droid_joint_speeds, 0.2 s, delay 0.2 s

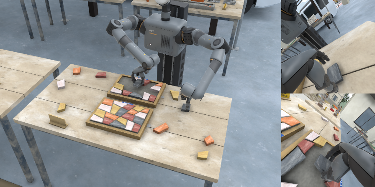R joints 103 28 -100 94 -82 101 -12, 415 -15 50, 0 0 -100, 5 -100 0, 42, tips 16 16 124, 26 75 125, 6 75 125, -14 43 57. L joints 88 82 -117 83 -49 91 27, 430 364 23, -1 0 -100, 91 41 -1, 79, tips 17 1 124, 28 -94 125, 6 -94 125, -13 -40 66. Torso joints 607. Base. Camera 1748 786 1190, -67 -39 -63, -50 86 0

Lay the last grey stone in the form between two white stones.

[-0.05, -0.03, -0.03, -0.01, -0.04, -0.04, 0.02, 0.72, 0.000, 0.000, 0.000, 0.000, 0.000, 0.000, 0.000, 0.000, 0.000, 0.000, 0.000, 0.000, -0.11, -0.07, 0.00, -0.04, 0.00, -0.11, -0.03, 0.27, 0.000, -0.010, 0.000, 0.000, 0.010, 0.000, 0.000, 0.010, 0.000, 0.000, 0.000, 0.000, 0.000, 0.000, 0.000, 0.00]
